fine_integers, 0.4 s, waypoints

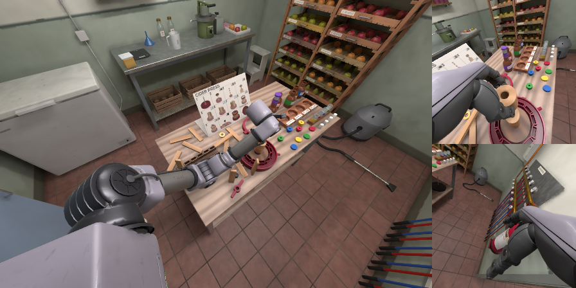R 423 -451 501, 0 0 -100, 100 0 0, 96, tips 15 -12 123, 26 105 124, 5 106 125, -16 106 122, -40 102 103. L 626 400 260, 32 -22 -92, -56 -83 0, 43, tips 15 -17 124, 23 -75 125, 5 -76 125, -12 -43 56, -28 -40 51. Base. Head 65 54. Camera 190 66 789, 24 53 -81, 91 -42 0
42326,-45112,50132,-22213,-22215,1,9600,1500,-1206,12306,2592,10542,12444,500,10633,12532,-1610,10618,12174,-3972,10201,10319,62584,40041,25964,28426,-8645,5780,4284,1501,-1744,12423,2302,-7503,12523,500,-7554,12543,-1176,-4267,5572,-2772,-4005,5120,0,0,0,11425,9457

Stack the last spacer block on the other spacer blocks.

42329,-45109,50133,-22213,-22215,1,9600,1499,-1201,12307,2592,10539,12445,500,10631,12533,-1610,10615,12175,-3972,10200,10320,62688,40046,21817,28603,-8710,5435,2798,1982,-5746,11020,2104,-5326,11919,500,-5341,11807,-1165,-4271,5564,-2753,-4015,5121,0,0,0,11421,9457
